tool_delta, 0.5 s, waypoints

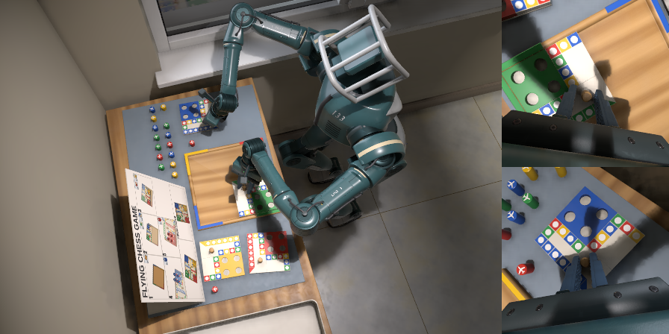R -205 1543 875, -44 88 19, 40 0 92, 16. L -55 1539 584, -17 93 -33, -87 1 49, 31. Base. Camera 1576, -2 92 40, 100 2 0

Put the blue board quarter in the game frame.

R506499487500500500484 L507500488500500500501 B500500499
